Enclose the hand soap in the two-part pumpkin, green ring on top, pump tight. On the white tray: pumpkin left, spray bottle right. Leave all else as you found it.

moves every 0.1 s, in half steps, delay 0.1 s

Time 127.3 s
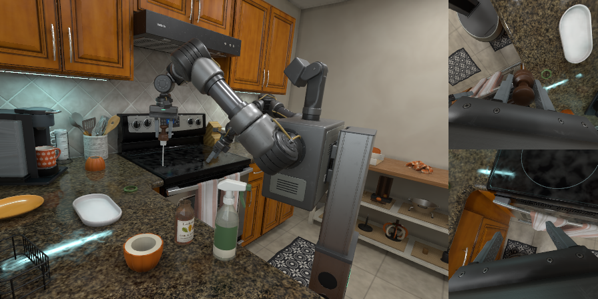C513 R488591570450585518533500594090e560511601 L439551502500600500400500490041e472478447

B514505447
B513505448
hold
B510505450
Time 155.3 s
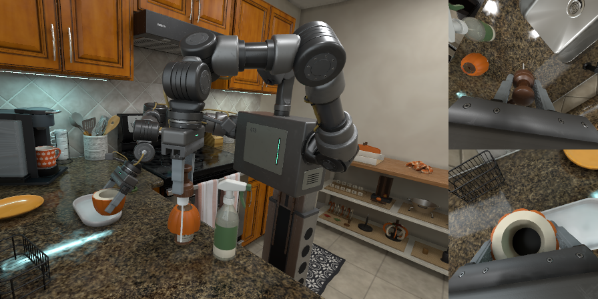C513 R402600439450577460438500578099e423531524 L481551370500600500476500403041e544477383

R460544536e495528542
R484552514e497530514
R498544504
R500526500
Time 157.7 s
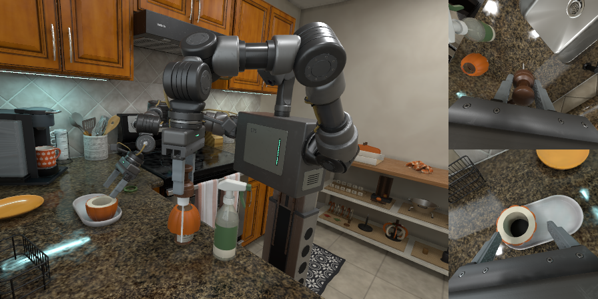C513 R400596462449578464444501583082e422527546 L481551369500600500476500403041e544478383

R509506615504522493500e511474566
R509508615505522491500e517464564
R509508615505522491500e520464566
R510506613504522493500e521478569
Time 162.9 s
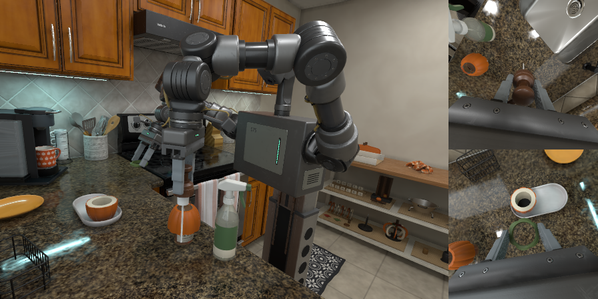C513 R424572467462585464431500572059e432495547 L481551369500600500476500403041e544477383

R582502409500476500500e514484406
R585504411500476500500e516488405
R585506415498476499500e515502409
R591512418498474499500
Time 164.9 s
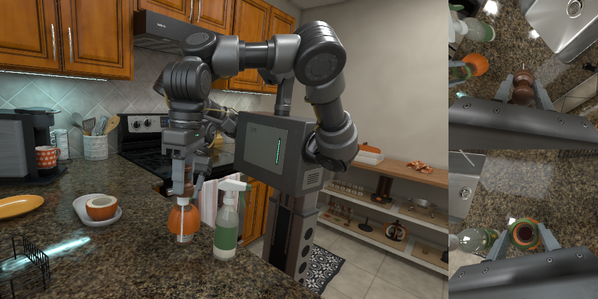C513 R475581423483585450406500533059e445497494 L481551370500600500476500403041e544477383

R500536500
R499530502
R499518502
R500508500
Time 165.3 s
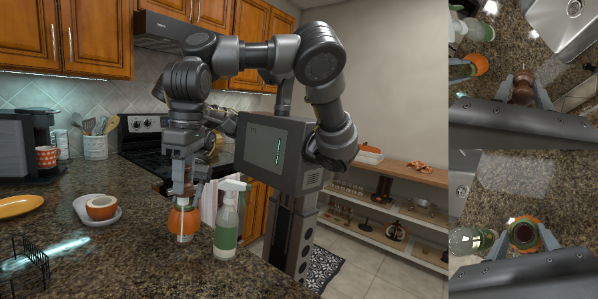C513 R475588423483585450406500533059e444502492 L481551369500600500476500403041e544477383

hold
hold
hold
R500500500500500500521 L499500515500498500500
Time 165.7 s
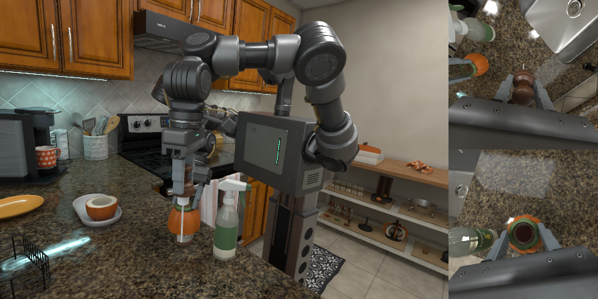C513 R475589423482585450406500533059e444503492 L481551370500600500476500403041e544477383

L496500534500494500500
L493498563500486500500
R501498503 L492498588500482500500
R502486505 L490496605500480500500e489490521
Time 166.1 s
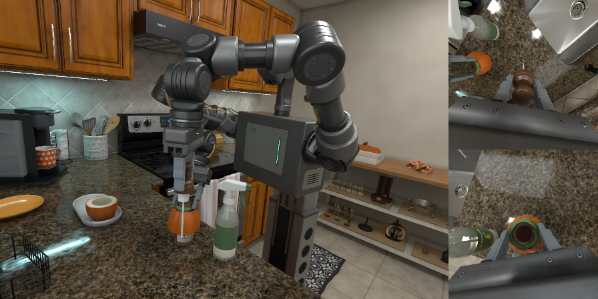C513 R475589423482585450406500533059e444503492 L480551376500600500481500402041e544477384

R503468513 L490496609501478498500e487482534
R507440521 L488496613503476499500e482482540
R508428533496496500510 L491498612502478501500e479492537
R505452538484488501500 L491498612502478501500e475498537
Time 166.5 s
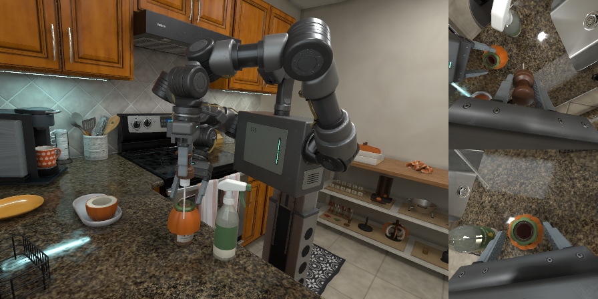C513 R475583425483585450406500533080e445498494 L478551397500600500496500400041e541474390

R498498539472478502500 L489498606500478500500
R490544538465472503500 L487498588500482500500
R487568534462470501500 L489500566501486498500
R490570529463472502500 L493502541503492499500
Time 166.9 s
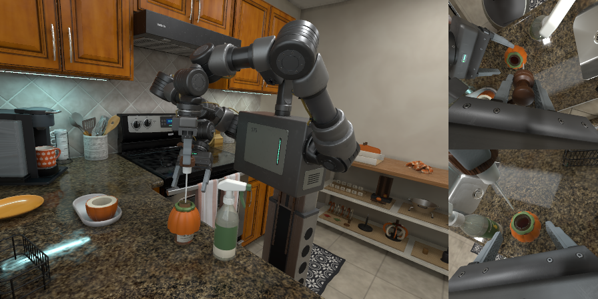C513 R475580433489575435402503520090e435503508 L476550418500600499511499401041e536474398

R492562525468476502500 L497500523502496501500
R495558524470476503500 L504498511500498500500
R494558526468476502500 L504498504500498500500
R490556529467476503500
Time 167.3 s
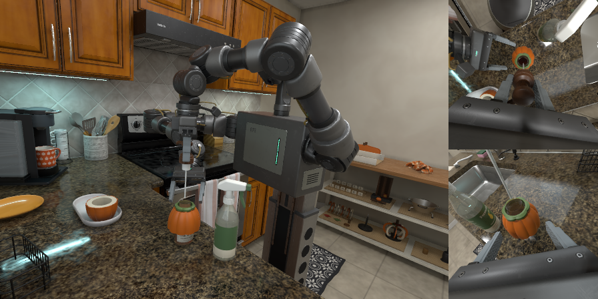C513 R474593438502558419400505501090e422544534 L475550424500600500515500401041e534474400

R488552528470480503500
R492544521472482502500e546584599
R496530512479486503500e532546561
R498520508486490502500
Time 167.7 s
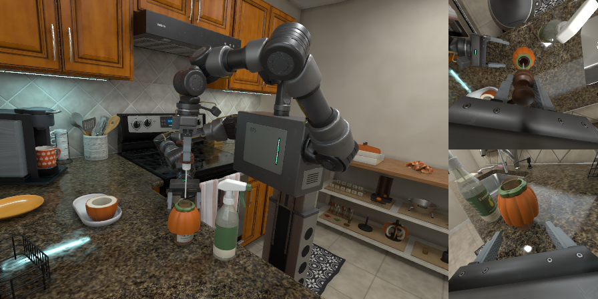C513 R472604444514542410401502486090e429572561 L475550425500600500515500401041e534474400

hold
hold
hold
hold
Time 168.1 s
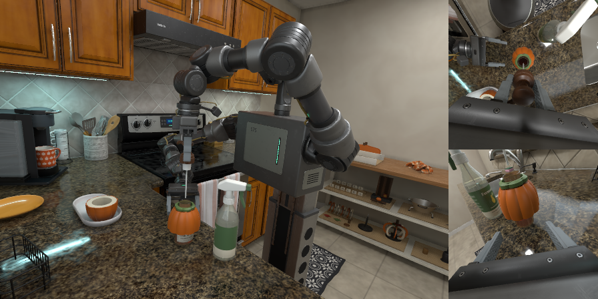C513 R471607445517536408402500482090e432575566 L475550424500600500515500401041e534474400

hold
hold
hold
R503500499
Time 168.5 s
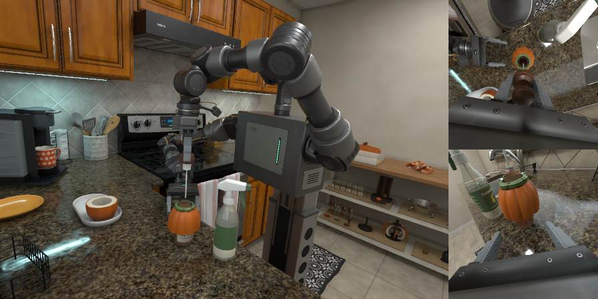C513 R471607445517536408402500482090e432575566 L475550424500600500515500401041e534474400

hold
hold
hold
R502504487
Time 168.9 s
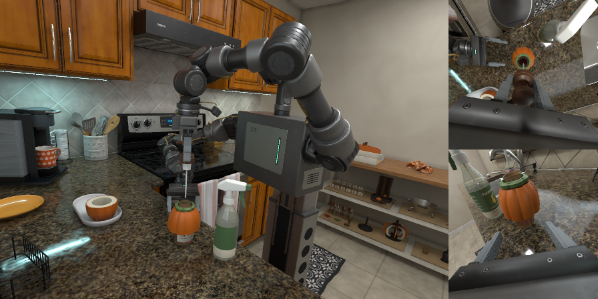C513 R472607445517536408402500482090e432576566 L475550424500600500515500401041e534474400

R505510473
R509518455
R511524443
R514526433
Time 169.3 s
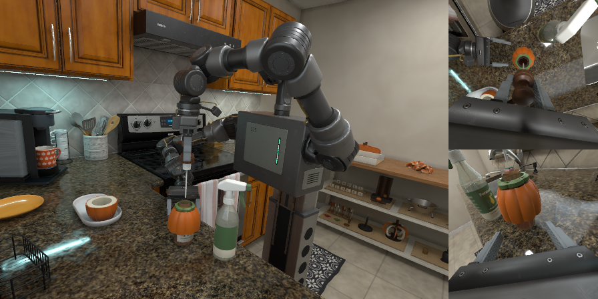C513 R472609440517536408402500482090e432578560 L475550424500600500515500401041e534474400

R513524435
R511522443
R509518451
R505512467
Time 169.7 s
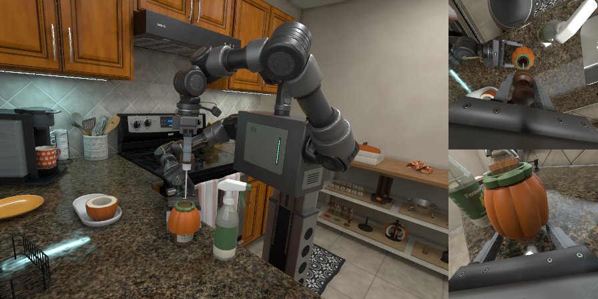C513 R475614427518536408402500481090e433585547 L475550424500600500515500401041e534474400

R504508479
R502504492
hold
hold
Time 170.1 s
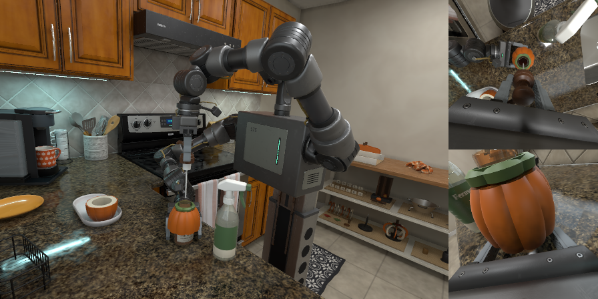C513 R476616422517536408402500482090e434587542 L475550424500600500515500401041e534474400

R500500500499500502460
R500500500500500500460
R500500500500500500460
R500500500500500500460
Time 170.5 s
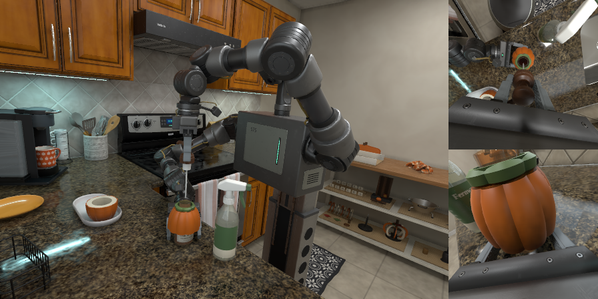C513 R476616422517536408402500482071e434587542 L475550424500600500515500401041e534474400

R500500500500500500460
R502500501500500500490
R502500501500500500490
R502500501500500500490
